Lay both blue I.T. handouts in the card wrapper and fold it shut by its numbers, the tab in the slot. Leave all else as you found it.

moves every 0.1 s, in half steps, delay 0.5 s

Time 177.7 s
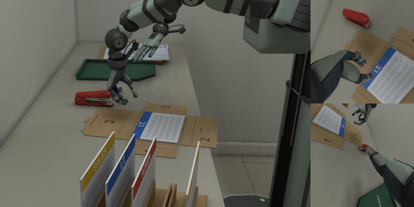C523 R504613635505600495426500432025t546587563i522620581m504629585r485622581e552507678 L485620551561578489573438471032t512483604i520439605m505438605r491466555e529529524

L547428490506488542500
L552444490506488548500e551446410
L555454487507488550500
L552460470506488548500
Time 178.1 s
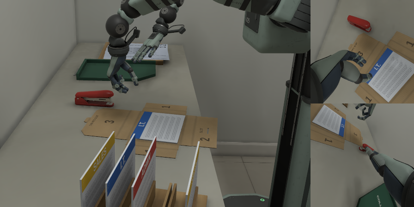C523 R504614635505600495426500432025t546587563i522620581m504629585r485622581e552507678 L486607551559580489575440471032t512483604i520439605m505438605r491466555e531519520

L544464448506490545500
L527474417504494533500
L507484391501498516500
L493492380500500506500
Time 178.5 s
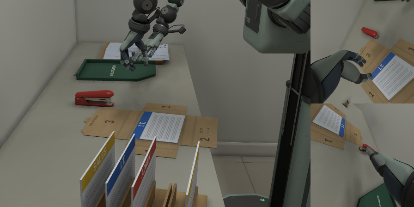C523 R504613635505600495426500432025t546587563i522620581m504629585r485622581e552507678 L494590549534594495591466477032t512483604i520439605m505438605r491466555e542502501

L487496377e564548408
L486496378500502500500
L487496380
L487496383
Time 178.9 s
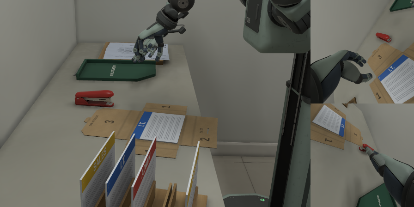C523 R504613636505600495426500432025t546587563i522620581m504629585r485622581e552507678 L501582538502600500599498483032t512483604i520439605m505438605r491466555e555497484

L486496381497502500500
L486496381
L486496381
L487496383500502500500
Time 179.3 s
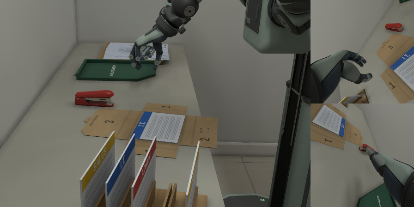C523 R504613635505600495426500432025t546587563i522620581m504629585r485622581e552507678 L499581512500600500598500483032t512483604i520439605m505438605r491466555e570506464

L487494383e506520492
L486494381
L487496383497502500500
L487496383
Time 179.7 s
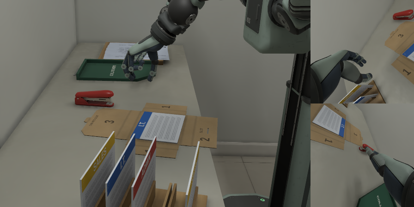C523 R504613635505600495426500432025t546587563i522620581m504629585r485622581e552507678 L496581486500600500598500481032t512483604i520439605m505438605r491466555e581514455

L486500384
L487522397
L490546414499502501500
L496558448
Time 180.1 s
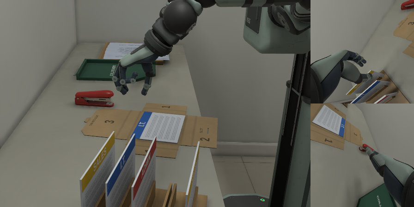C523 R504613635505600495426500432025t546587563i522620581m504629585r485622581e552507678 L492580460500600501598500480032t512483604i520439605m505438605r491466555e584519453

L499554482
L503530500
hold
L503496503
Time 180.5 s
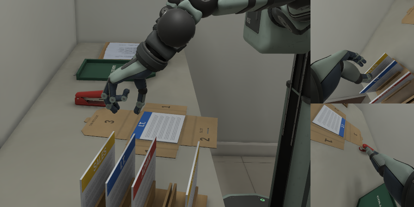C523 R504613635505600495426500432025t546587563i522620581m504629585r485622581e552507678 L489582436500600500598500479032t512483604i520439605m505438605r491466555e576519455

hold
L501502501
L501520504500498500500
L503540506
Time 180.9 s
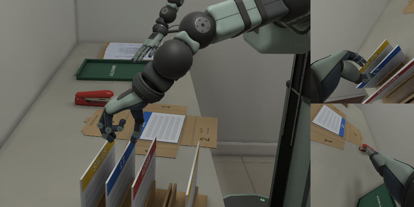C523 R504613635505600495426500432025t546587563i522620581m504629585r485622581e552507678 L489593429500600500598500478032t512483604i520439605m505438605r491466555e572525455

L503554506500498500500
L503556503
L503548503
L503534503
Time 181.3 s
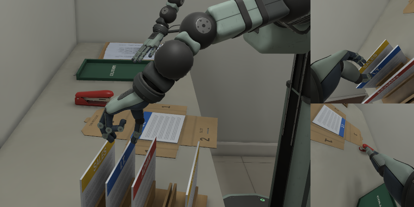C523 R504613635505600495426500432025t546587563i522620581m504629585r485622581e552507678 L489593429500600500598500479032t512483604i520439605m505438605r491466555e572525455

L503516503
hold
hold
hold
